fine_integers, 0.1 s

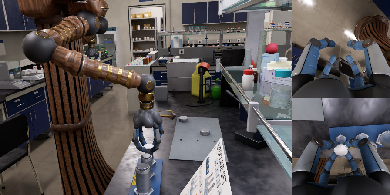R 350 -568 105, 0 0 -100, -85 -53 0, 40, tips 0 -29 178, 29 0 178, 0 30 178, -31 0 178. L -57 636 284, 0 0 -100, 90 -43 0, 60, tips 0 40 179, 39 0 178, 0 -39 178, -39 0 178. Base. Camera 307 -1537 606, 4 96 -27, 100 -6 -4
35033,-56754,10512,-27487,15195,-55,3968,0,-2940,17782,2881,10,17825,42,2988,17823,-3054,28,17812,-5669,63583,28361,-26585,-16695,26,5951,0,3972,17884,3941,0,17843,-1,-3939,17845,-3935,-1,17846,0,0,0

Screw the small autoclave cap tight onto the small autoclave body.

34974,-56687,10472,-27739,14709,-55,3391,0,-3040,17782,2881,-90,17825,141,2988,17823,-3054,128,17812,-5648,63546,28389,-26578,-16692,28,5941,0,3952,17837,3979,0,17856,-1,-3976,17857,-3972,-1,17858,1,7,2
